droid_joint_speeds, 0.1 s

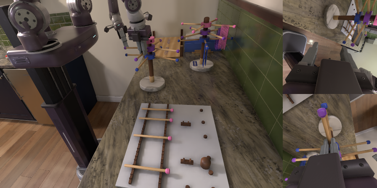R joints -24 23 29 99 21 24 113, 412 5 234, 5 18 -98, -95 30 1, 8. L joints 63 27 42 114 59 48 -106, 257 266 203, 38 -67 -64, 12 -65 75, 66. Torso joints 941. Base. Camera 537 -739 508, -18 80 -57, 98 14 -11

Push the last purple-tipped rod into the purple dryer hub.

[0.16, 0.21, -0.06, -0.37, -0.04, 0.40, -1.01, 1.00, 0.00, 0.00, 0.00, 0.00, 0.00, 0.00, 0.00, 0.30, 0.000, 0.000, 0.000, 0.00]
